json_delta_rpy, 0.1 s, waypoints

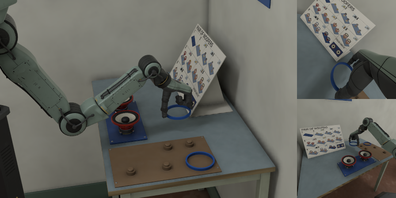R 526 -427 85, 1 -1 -100, 79 -61 1, 70, tips 19 -4 148, 19 116 150, 8 53 80, -13 50 71. Base. Camera -947 -1022 999, 79 39 -48, 42 -91 -5

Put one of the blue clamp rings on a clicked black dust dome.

{"arm": {"position": {"x": -38.3, "y": 68.7, "z": 14.8}, "rotation": {"roll": 0.6, "pitch": 0.6, "yaw": 0.0}, "grip": 0.47, "thumb": {"thumb_x": 0.0, "thumb_y": 6.3, "thumb_z": 1.3}, "index": {"index_x": 0.1, "index_y": -6.5, "index_z": 1.2}, "middle": {"middle_x": 0.0, "middle_y": 0.0, "middle_z": 0.3}, "ring": {"ring_x": 0.0, "ring_y": -1.4, "ring_z": 1.1}}, "base": {"forward": -0.2, "left": 0.0, "turn_left": 0.0}}
